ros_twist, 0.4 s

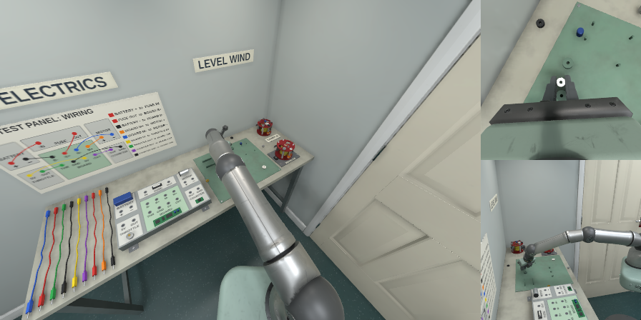R 793 274 28, 50 -21 -84, -39 -92 0, 15. Head 2 45. Camera 14 153 719, 70 3 -71, 4 -100 0

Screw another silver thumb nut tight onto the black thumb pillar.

twist: {linear: {x: -0.004, y: -0.170, z: 0.069}, angular: {x: 0.01, y: 0.13, z: 0.49}}
gripper: {position: 0.000}
head: {pan: 0.00, tilt: 0.00}
